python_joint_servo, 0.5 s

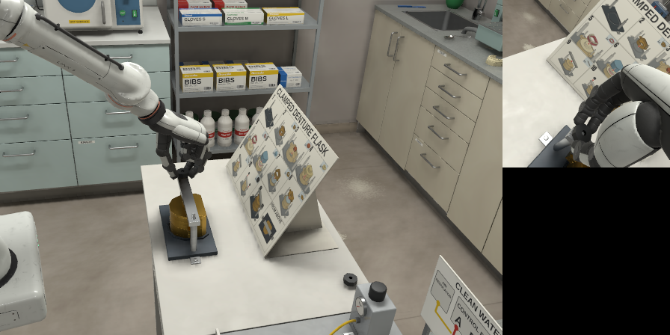R joints -19 -1 130 -32 19 31, 547 163 126, 0 0 -100, 99 13 0, 21, tips 21 46 176, 34 89 178, 8 88 178, -15 61 80, -31 59 72. Torso joints 522. Base. Camera 225 -909 824, 37 77 -52, 91 -40 6
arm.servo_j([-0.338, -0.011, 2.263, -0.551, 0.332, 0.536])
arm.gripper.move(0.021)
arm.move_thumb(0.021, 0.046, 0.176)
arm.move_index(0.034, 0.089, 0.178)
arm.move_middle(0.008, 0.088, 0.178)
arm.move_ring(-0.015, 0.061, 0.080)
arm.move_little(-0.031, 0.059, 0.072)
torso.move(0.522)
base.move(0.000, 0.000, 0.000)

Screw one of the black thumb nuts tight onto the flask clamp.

arm.servo_j([-0.498, 0.053, 2.185, -1.063, 0.751, 1.306])
arm.gripper.move(0.006)
arm.move_thumb(0.023, 0.059, 0.172)
arm.move_index(0.032, 0.079, 0.175)
arm.move_middle(0.008, 0.081, 0.175)
arm.move_ring(-0.015, 0.061, 0.079)
arm.move_little(-0.030, 0.059, 0.073)
